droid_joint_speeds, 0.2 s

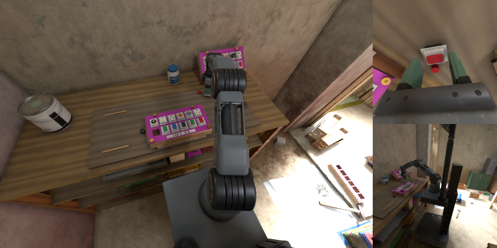R joints 18 56 59 0 65 101, 628 -188 69, 0 1 -100, -87 49 1, 51. Torso joints 510. Base. Camera 9 145 677, 55 -17 -82, -30 -96 0

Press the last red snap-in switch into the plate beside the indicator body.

[0.00, 0.01, -0.01, 0.00, 0.00, 0.00, 0.46, 0.000, 0.000, 0.000, 0.00]
